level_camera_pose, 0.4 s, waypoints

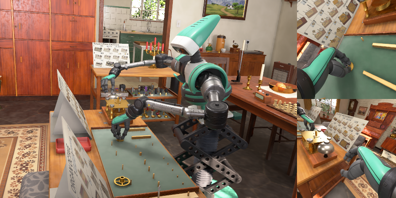R -226 499 1859, 12 86 -50, -63 -32 -70, 36, tips 15 21 124, 24 72 125, 6 72 126, -10 40 66, -21 39 60. L -94 567 1294, 0 100 0, 93 0 -38, 5, tips 15 -35 124, 24 -54 126, 7 -56 125, -9 -41 64, -21 -39 57. Base. Camera 595, 2 27 96, 100 -8 0
R444625715512586450437468430036t500500500i500500500m500500500r500500500l500500500 L477642574500600500593500462005t500500500i500500500m500500500r500500500l500500500 B500500500

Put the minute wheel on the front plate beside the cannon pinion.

R444625715512586450437468430037i501500500m500501500l500500499 L476637575500600500593500462000t500494498i499503499m499503499r499500497l500499498
